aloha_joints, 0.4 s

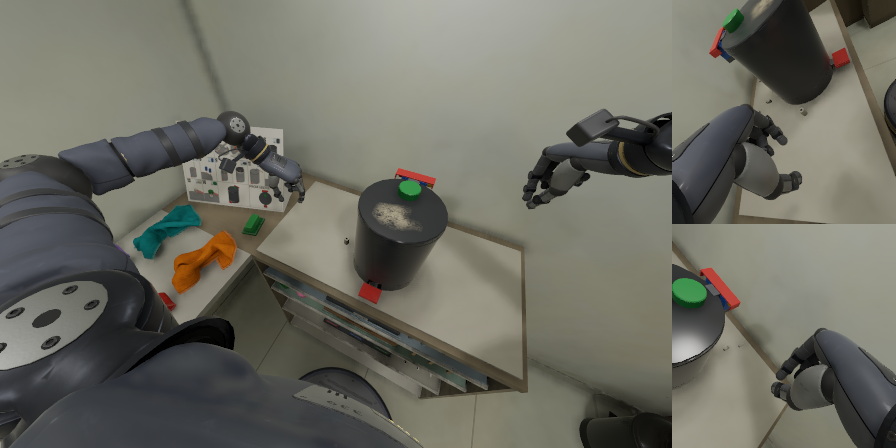R joints 92 51 -70 113 74 -83 45, 531 -171 350, -1 0 -100, 96 29 -1, 0, tips 15 38 125, 16 56 125, 7 44 74, -10 40 66, -22 39 59. L joints 76 74 -82 96 117 -63 -60, 488 341 183, 0 0 -100, -31 95 0, 24, tips 15 -20 125, 15 -74 125, 6 -44 75, -10 -40 66, -22 -39 59. Torso joints 769. Base. Camera 120 32 635, 58 26 -77, 41 -91 0
[1.335, 1.300, -1.438, 1.672, 2.048, -1.103, -1.042, 0.25, 0.015, -0.020, 0.125, 0.015, -0.074, 0.125, 0.006, -0.044, 0.075, -0.010, -0.040, 0.066, -0.022, -0.039, 0.059, 1.605, 0.894, -1.230, 1.979, 1.287, -1.442, 0.779, 0.00, 0.015, 0.038, 0.125, 0.016, 0.056, 0.125, 0.007, 0.044, 0.074, -0.010, 0.040, 0.066, -0.022, 0.039, 0.059, 0.769, 0.000, 0.000, 0.000]

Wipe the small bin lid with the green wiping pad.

[1.200, 1.341, -1.427, 1.451, 2.166, -1.166, -1.403, 0.25, 0.015, -0.020, 0.125, 0.015, -0.074, 0.125, 0.006, -0.044, 0.074, -0.010, -0.040, 0.066, -0.021, -0.039, 0.059, 1.605, 0.894, -1.231, 1.979, 1.287, -1.442, 0.779, 0.00, 0.015, 0.038, 0.124, 0.017, 0.056, 0.126, 0.007, 0.044, 0.073, -0.010, 0.041, 0.066, -0.021, 0.039, 0.059, 0.769, 0.000, 0.000, 0.000]
